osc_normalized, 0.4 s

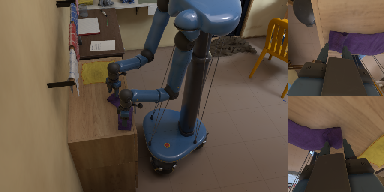R 478 59 862, 7 -7 -100, 66 -74 10, 45. L 432 312 853, 6 -1 -100, -22 -98 -1, 45. Base. Camera 518 1367 2124, -13 -70 -71, -98 18 1

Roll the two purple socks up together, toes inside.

[0.027, -0.029, -0.002, 0.102, 0.084, 0.003, 0.04, 0.000, 0.000, 0.000, 0.000, 0.000, 0.000, 0.03, 0.000, 0.000, 0.000]
